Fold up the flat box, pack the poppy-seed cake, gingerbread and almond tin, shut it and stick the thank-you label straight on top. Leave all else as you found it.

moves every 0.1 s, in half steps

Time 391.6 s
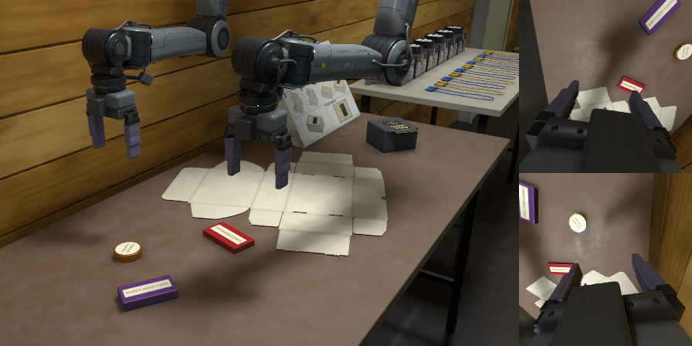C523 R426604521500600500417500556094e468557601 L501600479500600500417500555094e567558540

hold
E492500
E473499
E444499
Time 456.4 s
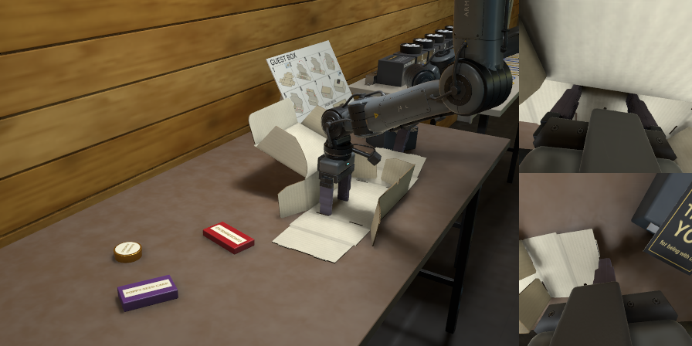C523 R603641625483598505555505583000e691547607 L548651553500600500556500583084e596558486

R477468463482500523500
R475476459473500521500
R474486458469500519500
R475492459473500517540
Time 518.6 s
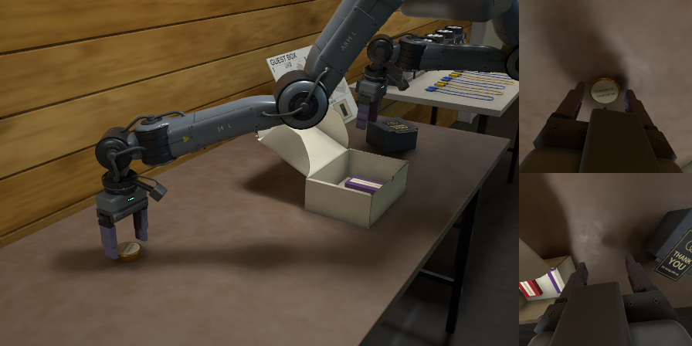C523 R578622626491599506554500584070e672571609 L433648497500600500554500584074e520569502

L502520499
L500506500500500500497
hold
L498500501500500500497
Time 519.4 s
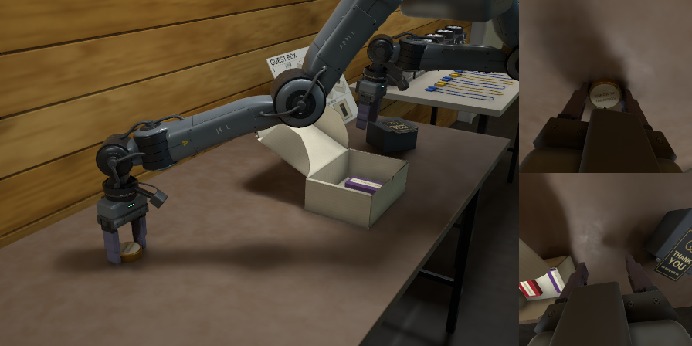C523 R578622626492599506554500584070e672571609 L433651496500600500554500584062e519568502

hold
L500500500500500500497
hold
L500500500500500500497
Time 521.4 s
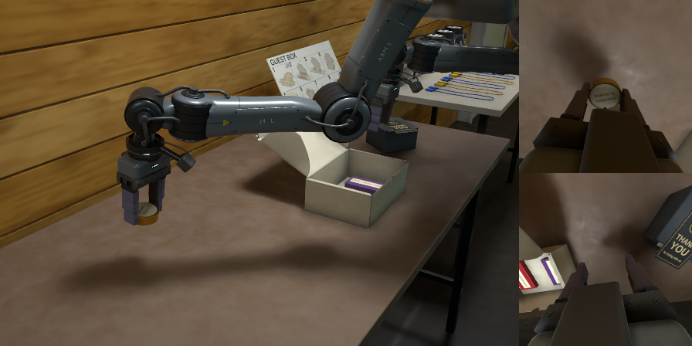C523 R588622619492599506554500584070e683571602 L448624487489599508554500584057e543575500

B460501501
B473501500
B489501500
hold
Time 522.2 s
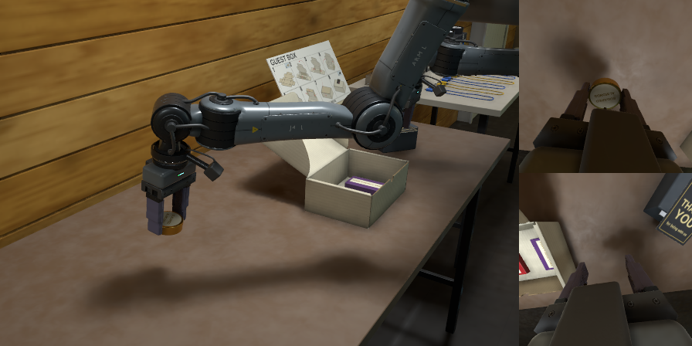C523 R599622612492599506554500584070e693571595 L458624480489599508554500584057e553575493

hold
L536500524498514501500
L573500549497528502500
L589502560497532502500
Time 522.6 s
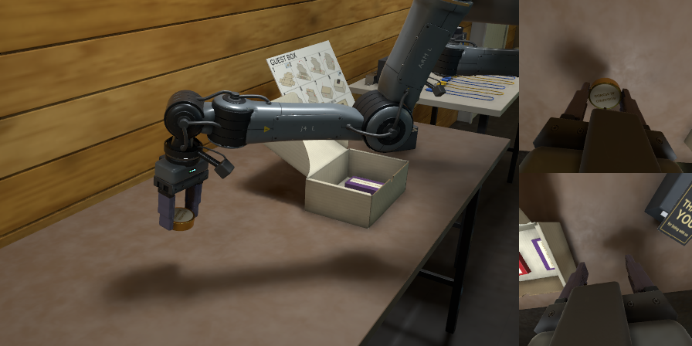C523 R598622612492599506554500584070e693571595 L466624485488599508563501578057e561578496

L585500558497534502500
L581498555497534502500
L583498557497532502500
L584500559497532502500
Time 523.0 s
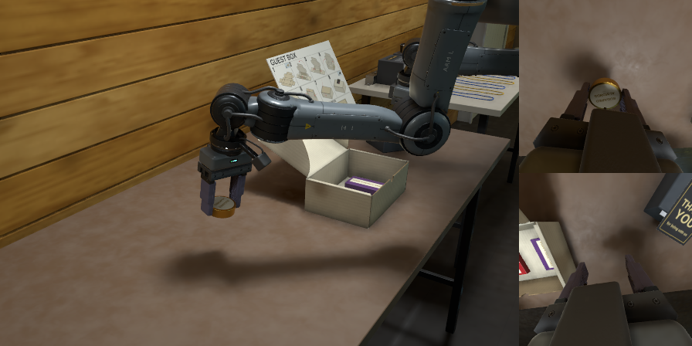C523 R598622612492599506554500584070e693571595 L485624498488599507580505560057e580581502

L584500559497534502500
L584500556497534502500
L584500556497532502500
L583500557497532502500e577490469
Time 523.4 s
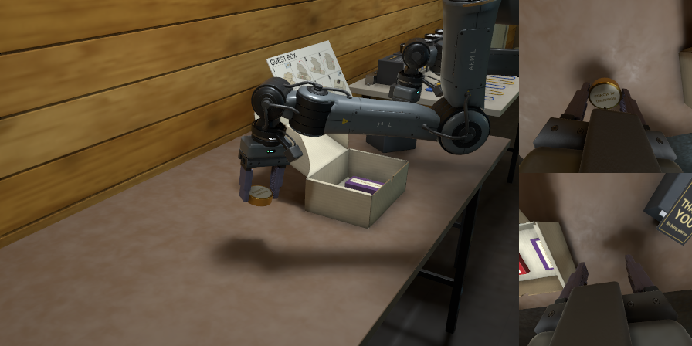C523 R599622612492599506554500584070e693571595 L504624511488599507592509537057e599580501

L583500557497532502500e570488450
L584500556497532502500e561486443
L583500557497532502500e547486440
L579500559498534501500e530486434
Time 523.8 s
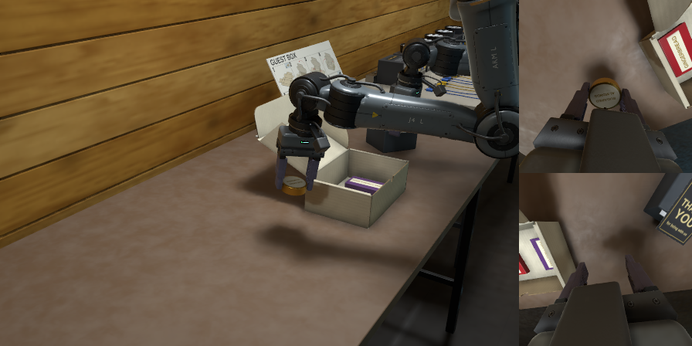C523 R599622612492599506554500584070e693571595 L522624523488599507599511513057e613577487

L577498563498534501500e508490429
L573498568497534502500e483494431
L569500573497534502500e461500442
L567502574497534502500e448504457
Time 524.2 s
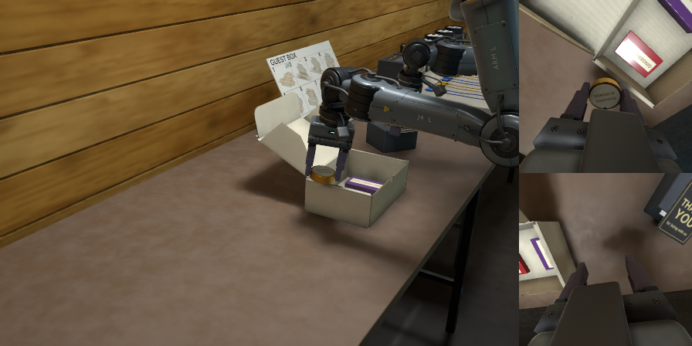C523 R599622612492599506554500584070e693571595 L539623538488599507598513486057e609576471

L567502574497534502500e440508476
L564500573497534502500e439510496
L564502573497534502500
L565502575497536502500
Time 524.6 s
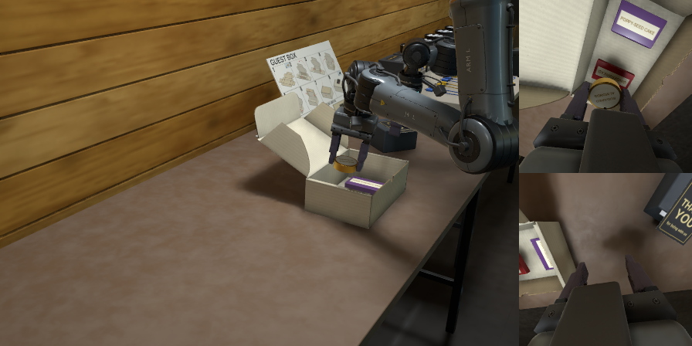C523 R599622612492599506554500584070e693571595 L555624555488599508591514460057e595578468

L559500569497532502500
L535500542498520501500
L508500514
hold
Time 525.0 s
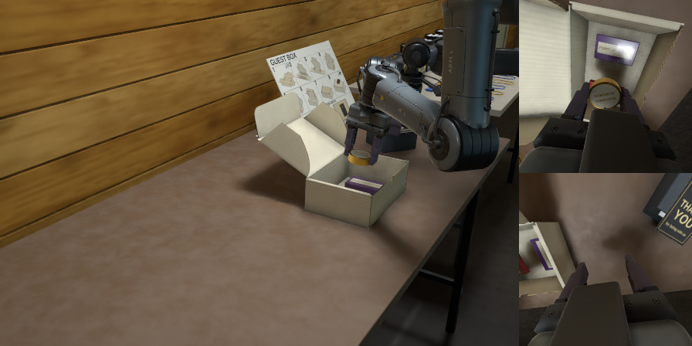C523 R599622612492599506554500584070e693571595 L563624564488599508583514446057e589580474

hold
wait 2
L498500501
hold
hold
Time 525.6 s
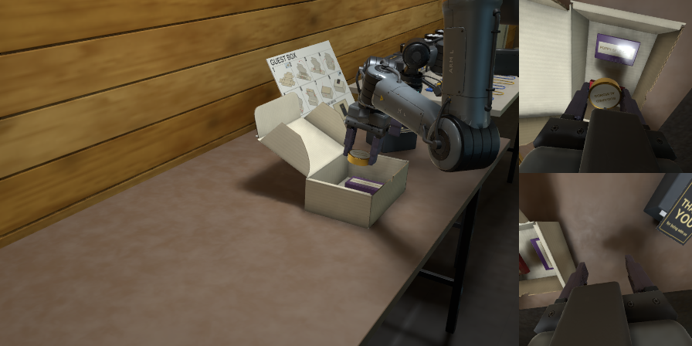C523 R599622612492599506554500584070e693571595 L563624564488599508583514446057e589580474

hold
L500528500497500495500
L500556500493500493500
L500564500494500490500
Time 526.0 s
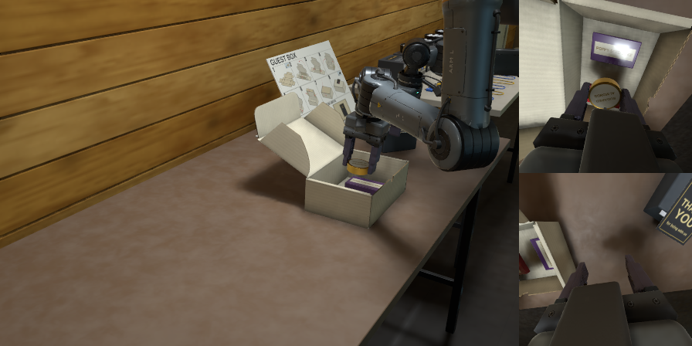C523 R599622612492599506554500584070e693571595 L563632564492600505583509446057e590580475

L498564501494500490500
L502564499494500490500
L500562500495500492500
L500552500497500495500
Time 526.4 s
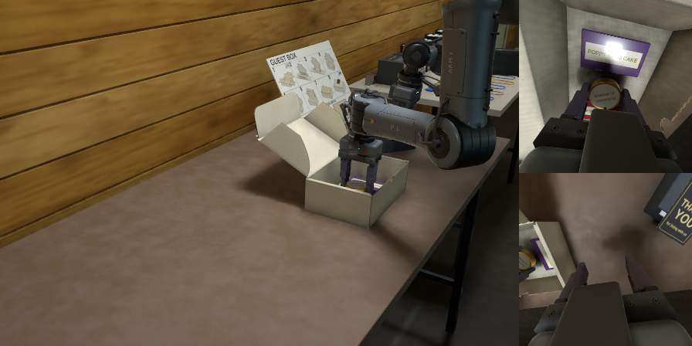C523 R599622612492599506554500584070e693571595 L563646564500600500584500446057e590581480

L497540499499500498508
L499522498
hold
hold
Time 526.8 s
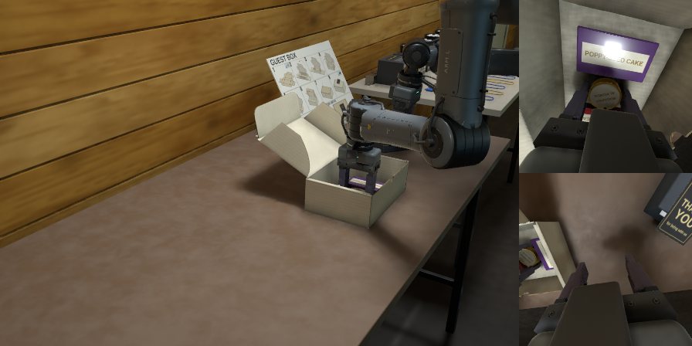C523 R599622612492599506554500584070e693571595 L563650564500600500584500446065e588581480

hold
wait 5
L503500501
hold
L500500500
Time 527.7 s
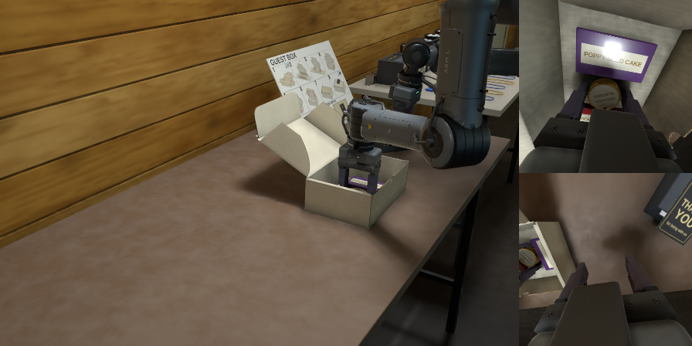C523 R599622612492599506554500584070e693571595 L563650564500600500584500446065e588581480

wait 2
L500498500
R500490500e500490500 L500490500e500490500
R500474500e500474500 L500476500e497474499
R500460500e500462500 L500462500e500462500
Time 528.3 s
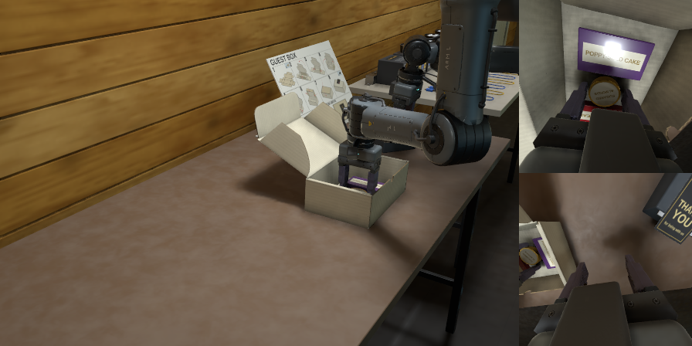C523 R599619612492599506554500584070e693568595 L563647564500600500584500446065e588578480

R500452500e500460500 L500452500e504458500
R500452500e499460503 L500450500e506460501
R500458500e498460501 L500456500e503460501
R500460500e500460500 L500460500e500460500
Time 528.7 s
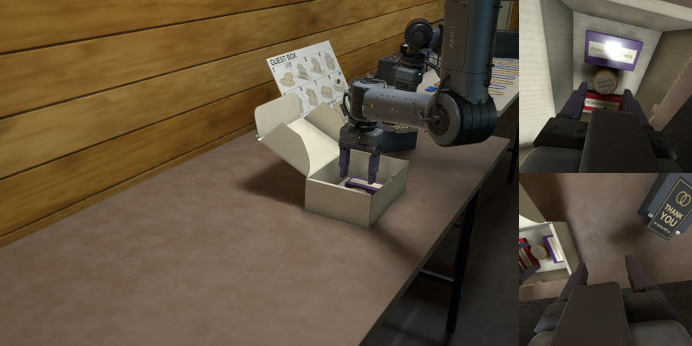C523 R598608612491599506554500584070e693559596 L563636564500600500584500446065e589569480

R500462500e500460500 L502462499e497460499
R500468500e502460499 L500470500e494460499
R500484500e501470497 L500484500e493470500
hold
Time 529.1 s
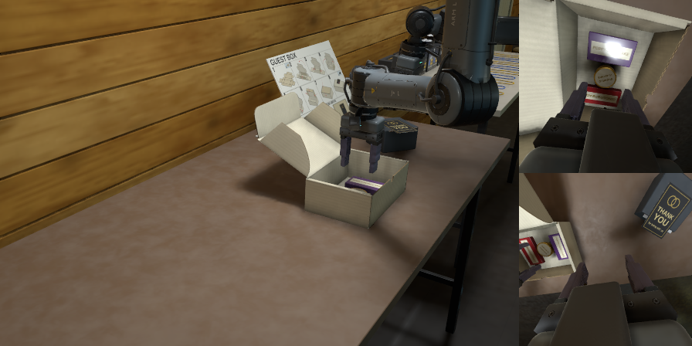C523 R599602612492599506554500584070e693551595 L563630564500600500584500446065e588561480

hold
hold
hold
R484536489492500503524 L500474500
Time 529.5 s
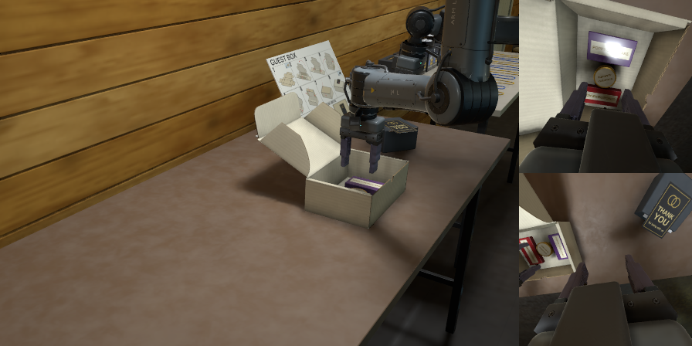C523 R599602612492599506554500584070e693551595 L563630564500600500584500446065e588561480

R469572477485500502500 L495448503501500502525
R464586468482500502500 L472438515503500505500
R461584472483500503500 L447434533505500508500
R463580467488500503500 L438432543507500512500
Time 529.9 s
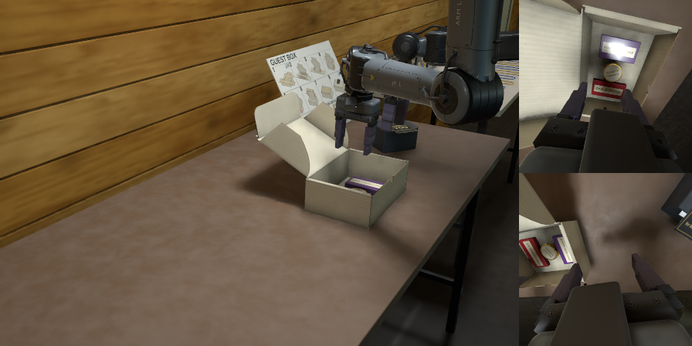C523 R591620606490599493554511583094e680554575 L557617568496600503584505446070e591561484

R470572462 L438434541507500512500
R482552476 L439432538507500512500
R496530493500500500500 L440432540507500512500
R500520500 L438432541506498510500
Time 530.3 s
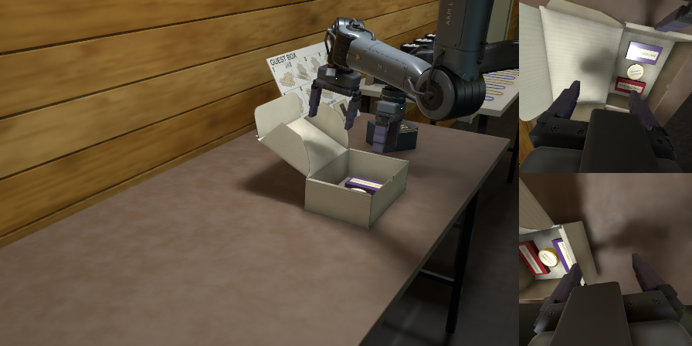C523 R587632601489599491554514583094e675556575 L543602577487599509583515446090e586562492

R500518500 L435434540506498510500
R500516500500500500500 L432442542505500508500
L429456544504500507500
L425474549501500502500
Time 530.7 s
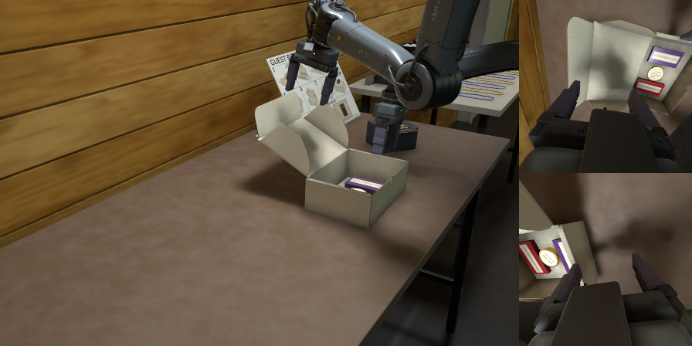C523 R586633601488599488553517583094e673555571 L528589586481597512582522448090e579561504

L420490550496500498500
L418498551497500495500
L418500551497500495500
L421498551497500495500
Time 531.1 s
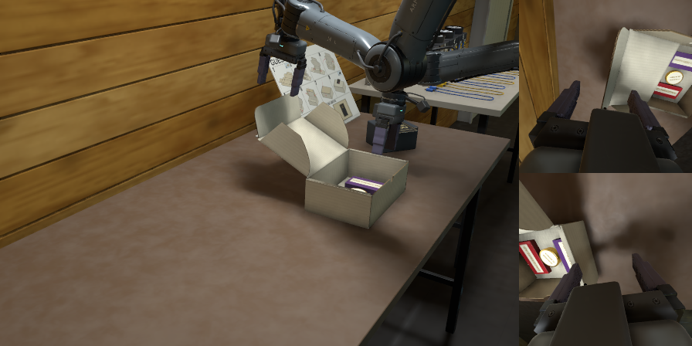C523 R586633601488598488553517583094e672555570 L510588598485598510583518447090e566555520

L424500547497500495500
L438512536494500490500
L458520524492500486500
L481514512495500492500
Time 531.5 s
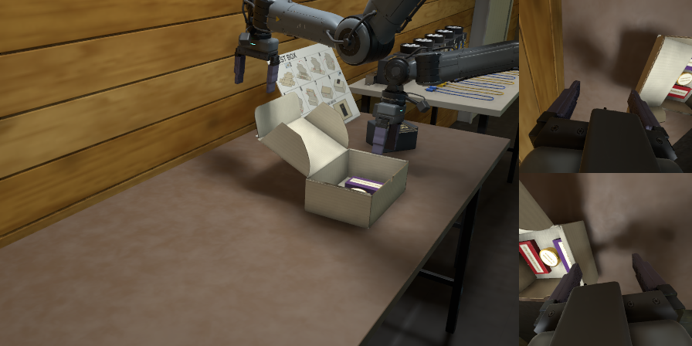C523 R586633601488598488553517583094e672555570 L497591607493600505584509446090e553544532

L496506500
hold
hold
hold
hold
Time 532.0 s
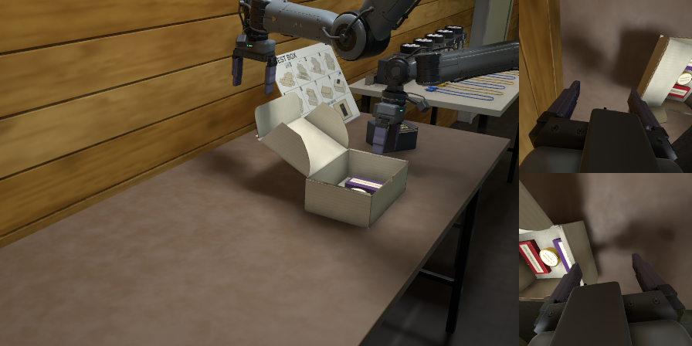C523 R586633601488598488553517583094e672555570 L496591607494600504584508446090e552544533

L499500498
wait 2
L502518496
L506536494
L513538490
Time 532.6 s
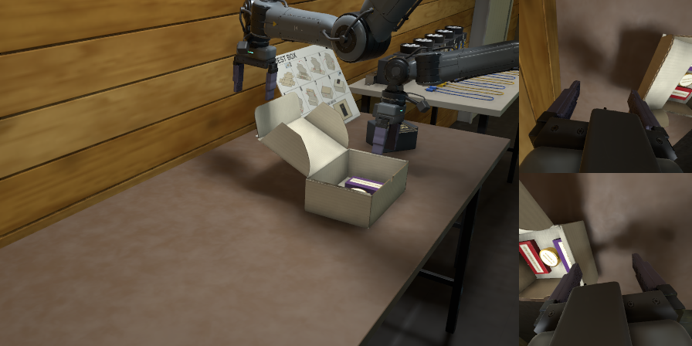C523 R586633601488598488553517583094e672555570 L497596606494600504584508446090e552544532

L519522486
L533492477503500505500
L541464472506500510500
L548456468508500514500
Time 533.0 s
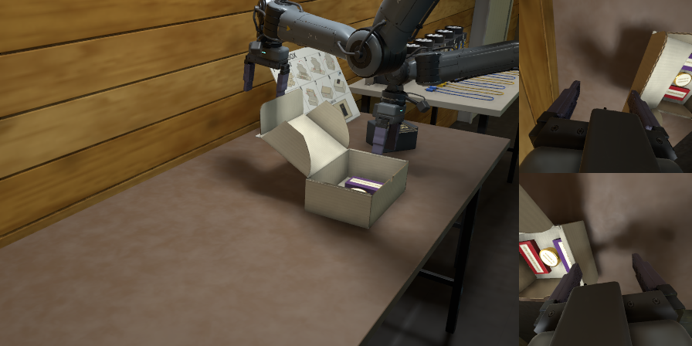C523 R586633601488598488553517583094e672555570 L505593601488599508583514447090e559550525

L550458467509500515500
L549462465511500517500
L549464465514500522500
L551468464515500524500
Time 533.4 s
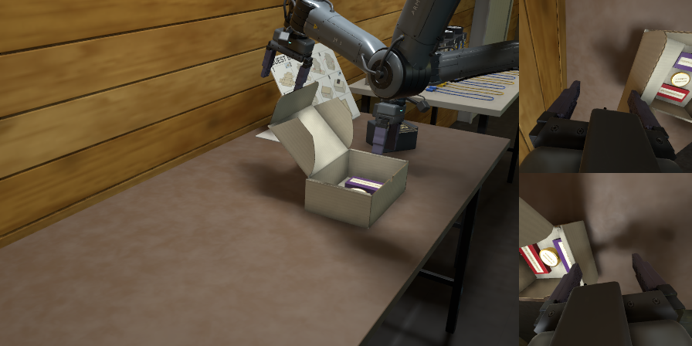C523 R586633601488598488553517583094e672555570 L516584594473595517580532449090e568558511

L555474463515500524500
L555478463514500522500
L558482461513500520500
L560488460509500515500
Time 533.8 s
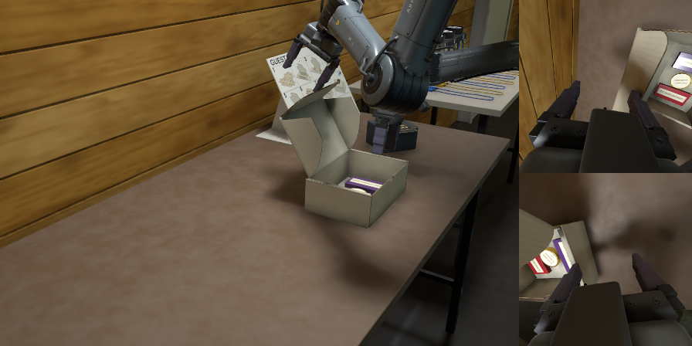C523 R586633601488598488553517583094e672555570 L529579586458587527573550454090e561558489

L562496459506502510500
L561506458
L561514458500500500500
L562520459
